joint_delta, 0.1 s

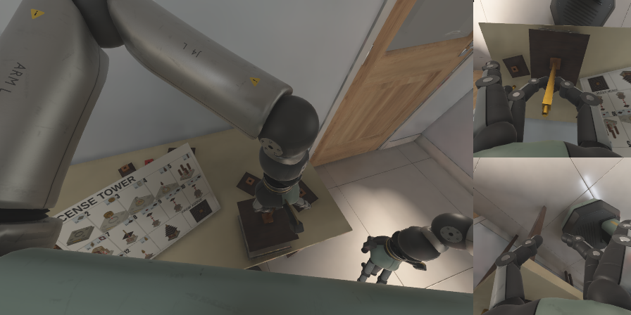R joints 65 85 -115 120 -45 -24 -49, 262 -421 4, 0 1 -100, -96 28 0, 30, tips 0 -25 145, 23 101 131, 0 23 146, -23 100 131. L joints 110 0 -101 124 -67 7 143, 315 -72 255, 3 -8 -100, -34 94 -8, 3, tips 0 10 144, 23 -86 142, 0 -10 146, -23 -78 145. Torso joints 804. Base. Camera 125 3 740, 57 5 -82, 9 -100 0

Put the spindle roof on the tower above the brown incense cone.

R500500500500500500500499t500500500i500502498m500500500r500503497 L499500499498500499498497t500472482i500499500m500541470r500500500 B500500500
